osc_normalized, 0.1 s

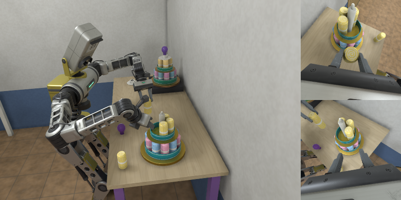R 491 -311 1094, 26 58 -77, 91 -41 0, 51. L 441 3 1044, 30 -56 -77, -89 -46 -1, 44. Base. Camera 664 -1169 1707, -15 86 -48, 99 15 -5

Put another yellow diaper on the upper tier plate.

[0.000, 0.000, 0.000, 0.000, 0.000, 0.000, 0.08, 0.036, -0.064, 0.052, 0.003, -0.002, 0.114, 0.25, 0.000, 0.000, 0.000]
